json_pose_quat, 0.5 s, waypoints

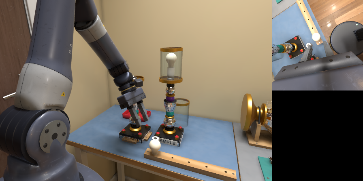R 411 -84 154, -6 -46 -89, -99 15 -1, 40. Base. Camera -122 -348 458, 84 45 -29, 46 -89 -4
{"arm": {"position": [0.411, -0.084, 0.154], "rotation": [0.178, 0.632, -0.737, 0.160], "gripper": 0.040}, "base": [0.000, 0.000, 0.000]}

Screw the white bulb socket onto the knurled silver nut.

{"arm": {"position": [0.463, -0.100, 0.095], "rotation": [0.130, 0.826, -0.501, 0.224]}}
